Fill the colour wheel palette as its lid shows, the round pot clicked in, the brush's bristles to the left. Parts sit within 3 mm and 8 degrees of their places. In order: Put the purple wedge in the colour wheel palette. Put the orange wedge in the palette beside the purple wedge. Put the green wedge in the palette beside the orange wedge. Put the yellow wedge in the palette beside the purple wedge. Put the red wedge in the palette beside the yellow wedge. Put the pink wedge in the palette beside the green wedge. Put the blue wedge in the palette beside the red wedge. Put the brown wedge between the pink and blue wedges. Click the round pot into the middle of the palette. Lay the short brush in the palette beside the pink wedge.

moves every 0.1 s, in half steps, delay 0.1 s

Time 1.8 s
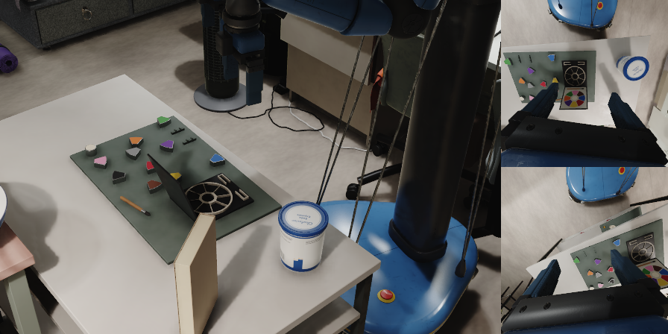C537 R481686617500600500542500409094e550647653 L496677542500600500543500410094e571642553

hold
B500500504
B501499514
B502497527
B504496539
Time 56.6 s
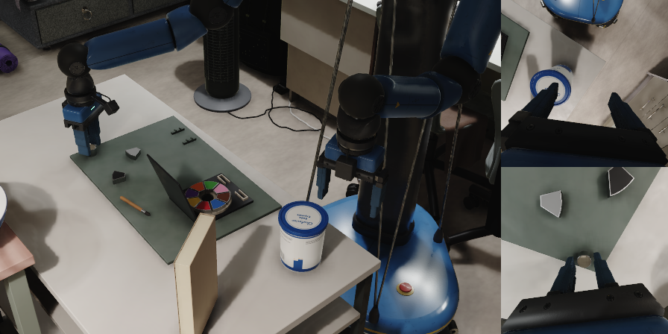C537 R405745587500600499466500406028e479665610 L545712498500600500587500450094e601677551

hold
R502488498
R502468498
R522454487
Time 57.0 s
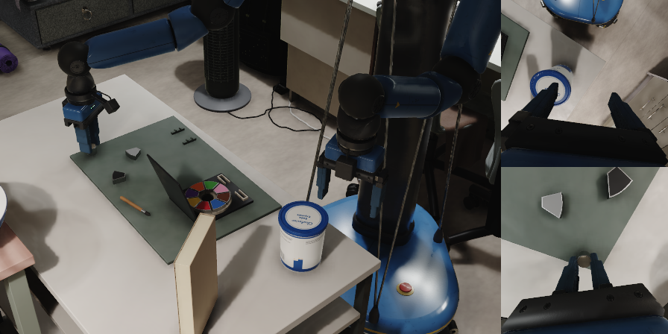C537 R406743587500600499466500406025e480666610 L545712498500600500587500450094e601677551

R555454465
R586468450
R602486438
R608498435
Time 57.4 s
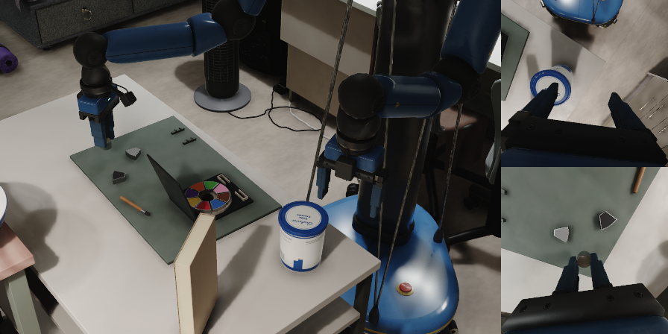C537 R419735579500600500466500406025e491672610 L546712498500600500587500450094e601677551

R609502433
R609502433
R609500433
R609500433
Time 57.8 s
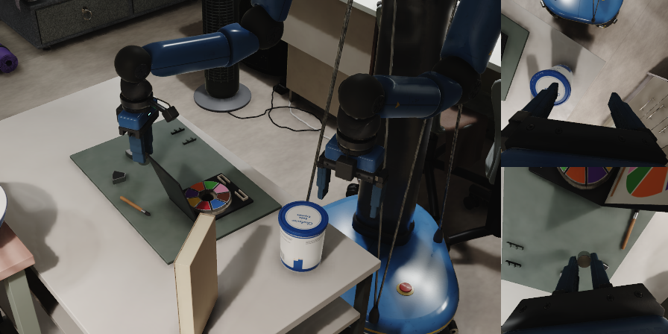C537 R443735564500600500466500406025e507678610 L545712498500600500587500450094e601677551

R609500433
R606502436
R602504438
R582512449
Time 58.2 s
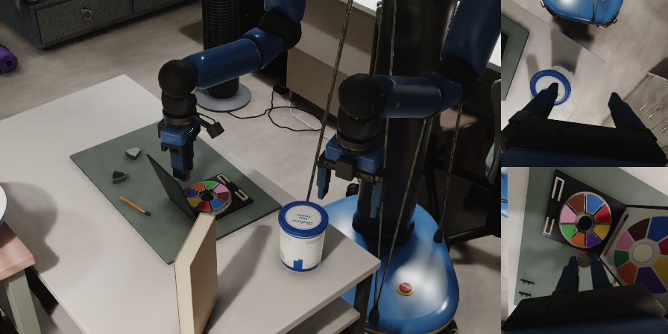C537 R467735550500600500466500406025e516680611 L546712498500600500587500450094e601677551

R553524467
R529524482
R511512493500500500500
hold
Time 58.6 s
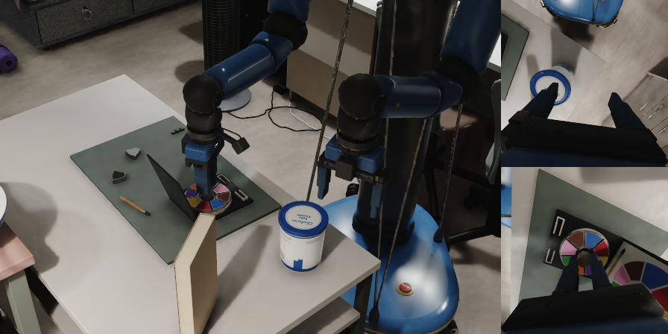C537 R477739543500600500466500406025e519680611 L546712498500600500587500450094e601677551

hold
hold
R500506500
R498512500
R498514498
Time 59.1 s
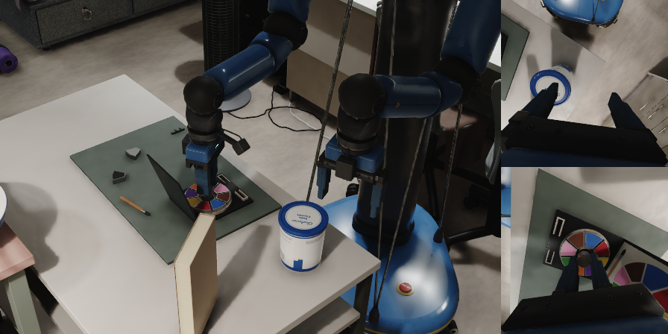C537 R477740543500600500466500406025e520680611 L546712498500600500587500450094e601677551

R498512498
R500510500
R500510500
R500512500
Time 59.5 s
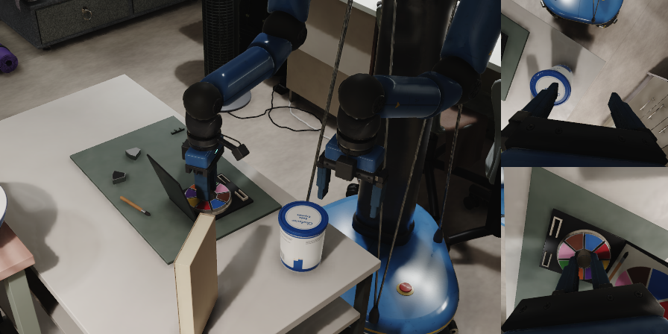C537 R477743543500600500466500406025e519680610 L546712498500600500587500450094e601677551

R500514500
R500522500
R500528502
R500534502
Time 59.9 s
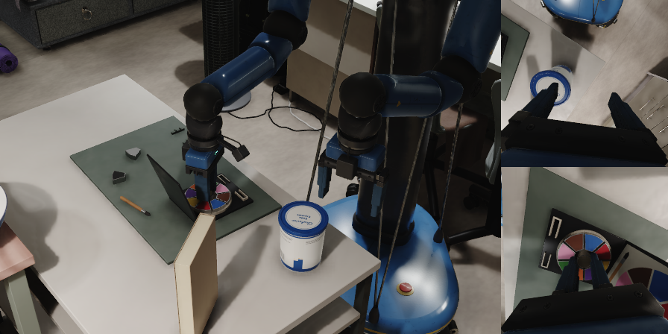C537 R477743543500600500466499406025e519680610 L546712499500600500587500450094e601677551

R500538500
hold
hold
R500528500
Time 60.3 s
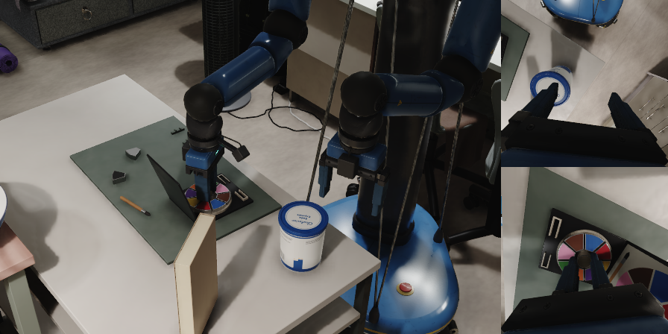C537 R477744543499600500466499406025e519680610 L546712499500600500587500450094e601677551

R500518500
R500510500
R500502500
hold
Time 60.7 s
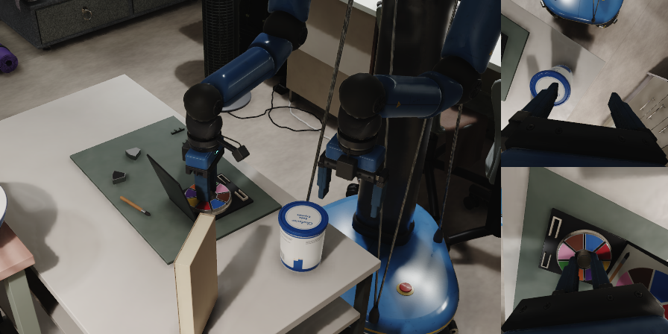C537 R477744543500600500466499406025e519680610 L546712499500600500587500450094e601677551

hold
hold
hold
R500500500500500500510
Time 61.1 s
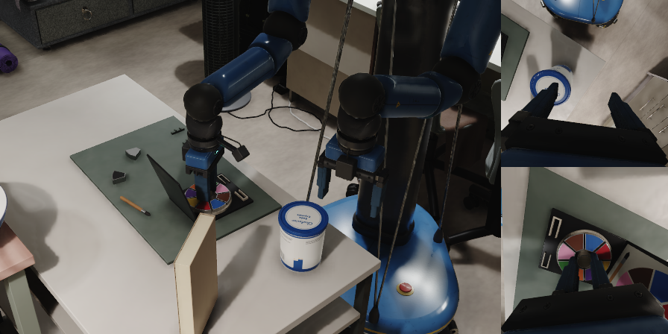C537 R477744543500600500466499406025e519680611 L546712498500600500587500450094e601677551

R500500500500500500505
hold
hold
hold
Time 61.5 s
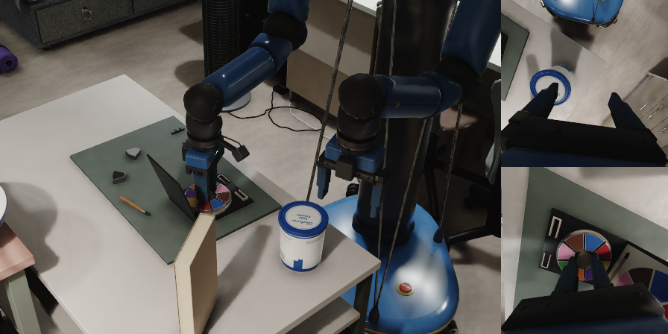C537 R477744543500600500466499406030e519680611 L546712498500600500587500450094e601677551

hold
R502498500
R500482502
R493464505
R468460526500504498500
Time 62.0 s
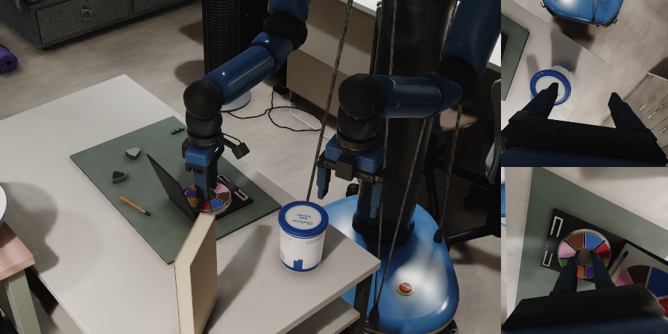C537 R476741543500600500466499406030e519680611 L546712498500600500587500450094e601677551

R441466548501510496490
R423482562499516496500
R414494566499520496500
R407500557499520496500
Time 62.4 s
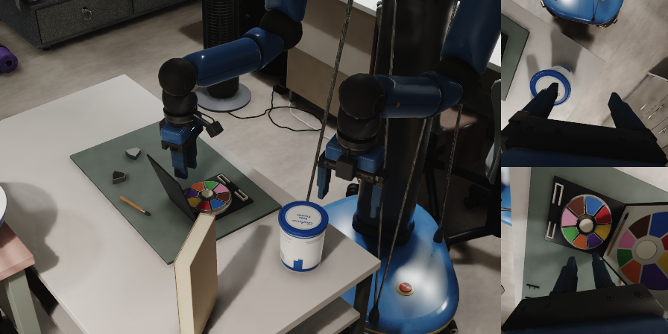C537 R463735554503600499457500410030e517680612 L546712498500600500587500450094e601677551

R404500533498520498500
R419500476498520498500
R440500425498520498500
R457506403498518498500
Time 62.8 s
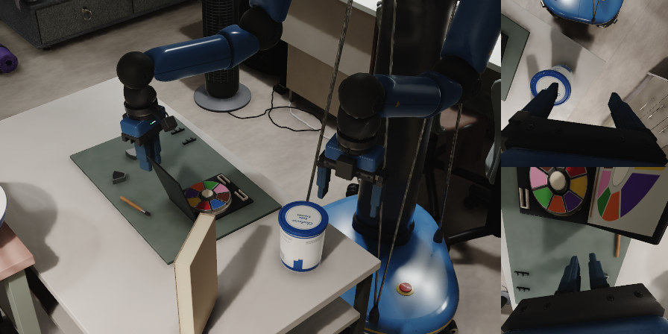C537 R444735555506600496444500417020e506677608 L546712499500600500587500450094e601677551

R469516407498516498500
R482526439498512500500
R494532471
R499522492498502500500
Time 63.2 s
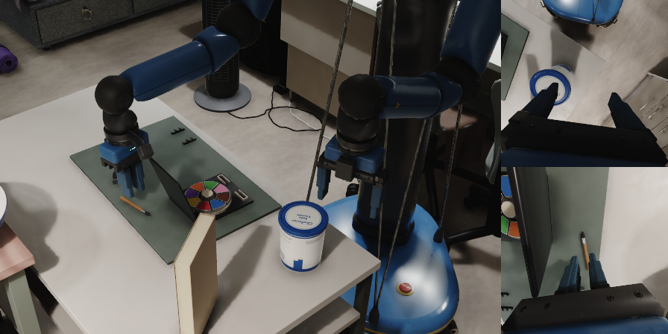C537 R438740539507600495435500424020e494669595 L545712498500600500587500450094e601677551

R500506498
hold
hold
hold
R500510500
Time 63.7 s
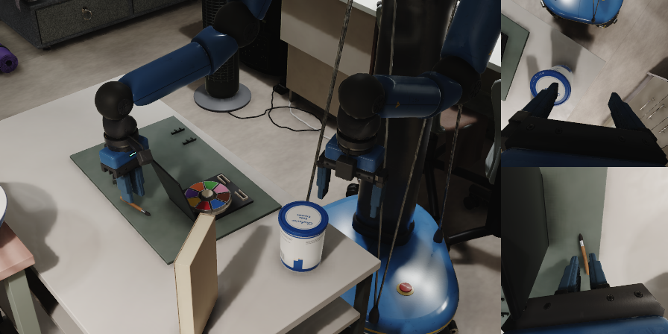C537 R438742538507600494435500424020e493668594 L546712498500600500587500450094e601677551

R502520500
R502524500
R500522500
R500518500
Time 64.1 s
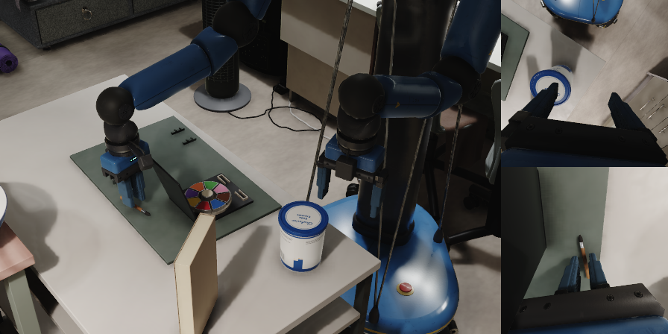C537 R438745538507600494435500424020e492667593 L546712498500600500587500450094e601677551

R500512500500500502486
R500506500
hold
hold
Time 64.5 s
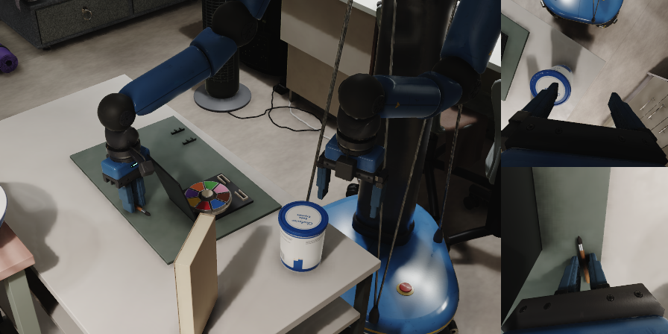C537 R438748538506600494435500424019e492667592 L545712498500600500587500450094e601677551

hold
hold
R500496500
R502478500
R497456506
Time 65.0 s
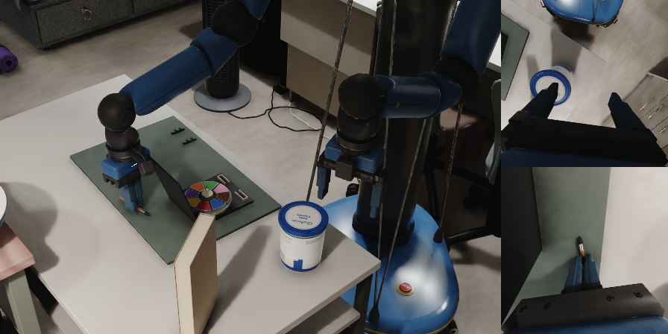C537 R438748538506600494435499424007e492667592 L545712498500600500587500450094e601677551

R480442529
R458440555
R442462581
R445488591
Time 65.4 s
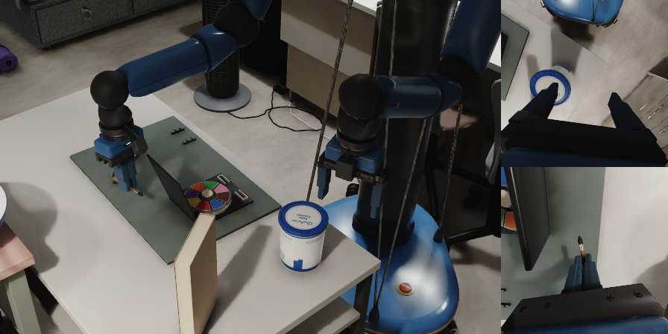C537 R433737544506600494435499424007e492669597 L546712498500600500587500450094e601677551

R504500571
R571500540
R611500514497504504500
R624500493495510505500
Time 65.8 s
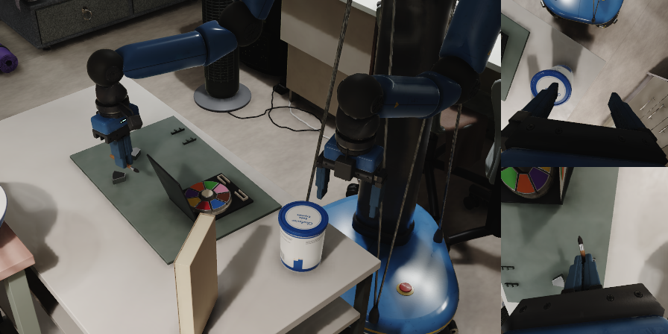C537 R434735559506600494435499424007e498674606 L545712499500600500587500450094e601677551

R627500486493514507500
R625502486491514507500
R623502487491514507500
R623502485491516509500
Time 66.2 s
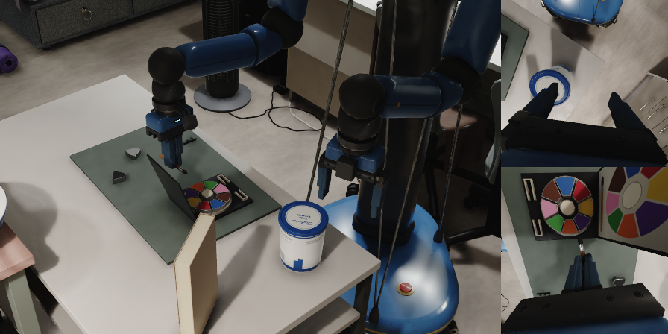C537 R461735557500599488429492430007e520681618 L546712498500600500587500450094e601677551

R619506485493514509500
R607514485493512507500
R568528488493508503500
R528538490496504501500
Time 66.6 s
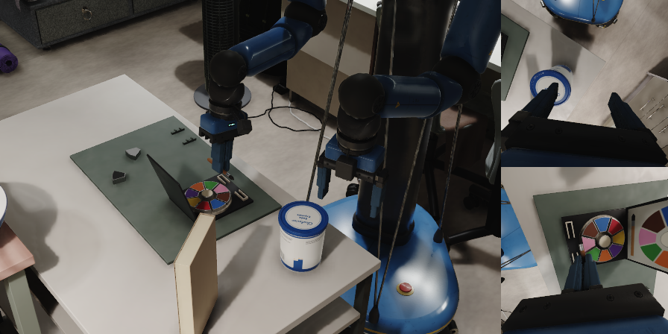C537 R486736555491598483423483439007e533682633 L546712498500600500587500450094e601677551

R507528491
hold
hold
hold
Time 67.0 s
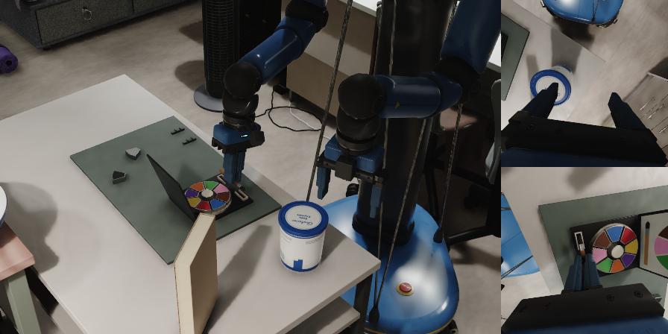C537 R490742553490598482422481441007e533681634 L545712498500600500587500450094e601677551

hold
hold
R500506500500502500500
R500514498
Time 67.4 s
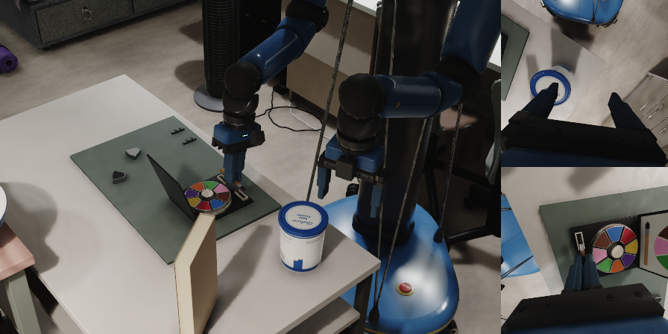C537 R490742553490598482422481441007e533681634 L546712498500600500587500450094e601677551

R500516498
R500514500
R500510500
R500508500500500498500
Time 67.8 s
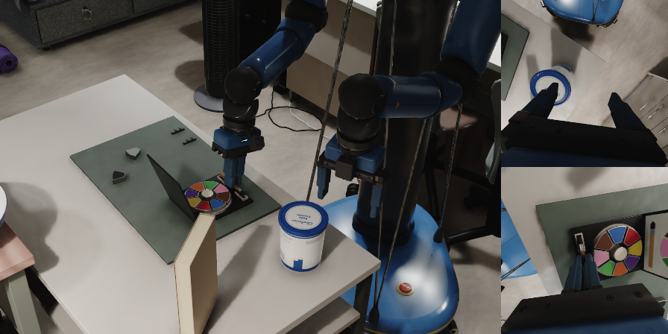C537 R490745553490598482421481441007e533681634 L546712498500600500587500450094e601677551

hold
R500502500
hold
hold
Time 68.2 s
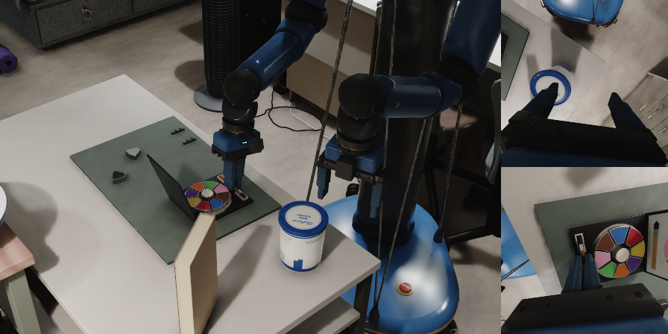C537 R490746553491598482421482441007e533681633 L546712498500600500587500450094e601677551

R500498500500500500505
hold
hold
hold
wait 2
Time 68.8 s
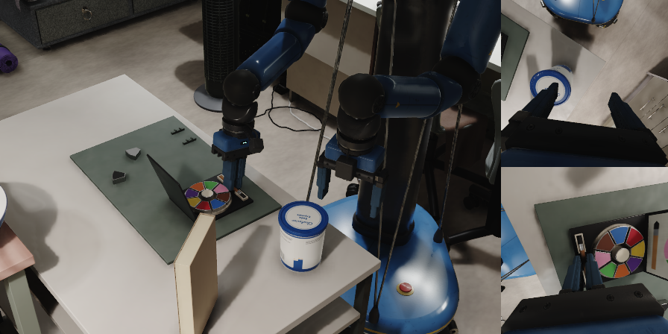C537 R490746553491598482421482441012e533681633 L546712498500600500587500450094e601677551

R500498502
R500484502
R502466500502500500540
R507446505507500497540
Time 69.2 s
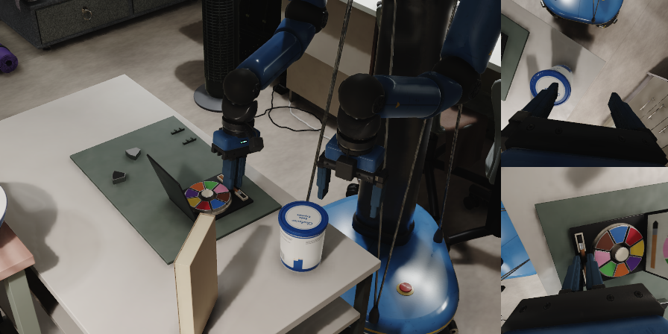C537 R490745553491598482421482441012e533681634 L546712498500600500587500450094e601677551

R514432512511500493540
R525430522515502492530
R534438529520502491500
R533454527520500491500
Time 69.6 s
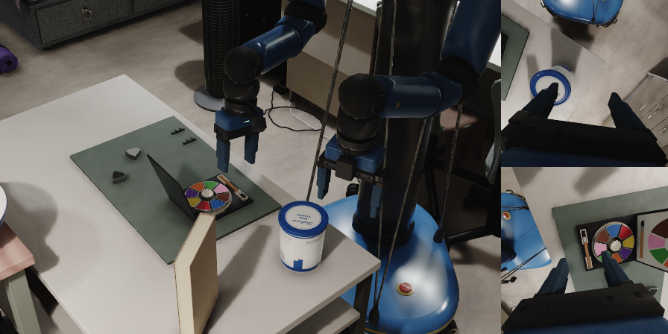C537 R494729556495599491420491441070e532682632 L546712498500600500587500450094e601677551

R525470520515500492500
R514486512
hold
hold
